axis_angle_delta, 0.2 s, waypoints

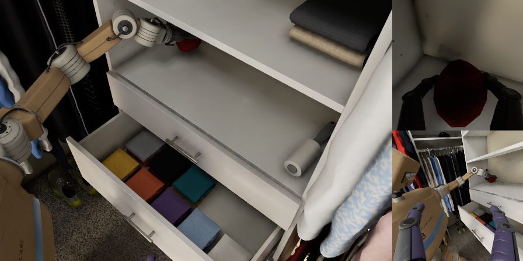R 321 -69 1257, -32 95 -7, 92 29 -25, 126, tips 0 -74 146, 0 74 147. L 493 784 1114, 56 65 -52, 82 -52 24, 79, tips 0 55 146, 0 -41 146. Camera 446 -265 1848, 4 64 -77, 100 -6 1

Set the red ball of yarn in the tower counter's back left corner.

right position: 0.0 0.0 0.0; rotation: 0.54 -0.74 0.41 0.1
left position: -1.0 2.3 -1.3; rotation: 0.22 0.01 0.98 2.1; gripper: 6.2; thumb: 0.0 -1.6 0.0; index: 0.0 2.4 -0.4
